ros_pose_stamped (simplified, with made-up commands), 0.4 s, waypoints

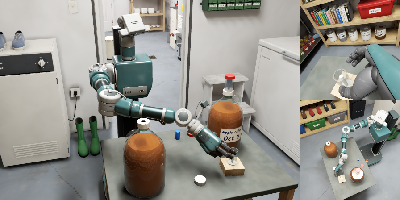R 655 302 112, 2 79 -62, 100 -2 0, 55, tips 15 12 124, 23 82 126, 6 82 125, -10 41 66, -21 39 60. Base. Camera 1525 -220 792, -88 20 -43, 23 97 -1
pose: {position: {x: 0.6546, y: 0.3015, z: 0.1119}, orientation: {x: -0.642, y: -0.631, z: -0.312, w: 0.305}}
gripper: {position: 0.0554}
thumb: {thumb_x: 0.0151, thumb_y: 0.0118, thumb_z: 0.1240}
index: {index_x: 0.0234, index_y: 0.0820, index_z: 0.1255}
middle: {middle_x: 0.0060, middle_y: 0.0825, middle_z: 0.1250}
ring: {ring_x: -0.0097, ring_y: 0.0406, ring_z: 0.0660}
little: {little_x: -0.0214, little_y: 0.0390, little_z: 0.0598}
base: {forward: 0.0000, left: 0.0000, turn_left: 0.000}

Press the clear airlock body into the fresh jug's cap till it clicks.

pose: {position: {x: 0.6564, y: 0.3151, z: 0.0960}, orientation: {x: -0.644, y: -0.630, z: -0.310, w: 0.304}}
gripper: {position: 0.0439}
thumb: {thumb_x: 0.0151, thumb_y: 0.0178, thumb_z: 0.1240}
index: {index_x: 0.0234, index_y: 0.0757, index_z: 0.1255}
middle: {middle_x: 0.0060, middle_y: 0.0765, middle_z: 0.1250}
ring: {ring_x: -0.0098, ring_y: 0.0409, ring_z: 0.0660}
little: {little_x: -0.0210, little_y: 0.0383, little_z: 0.0594}
base: {forward: 0.0001, left: -0.0001, turn_left: -0.001}
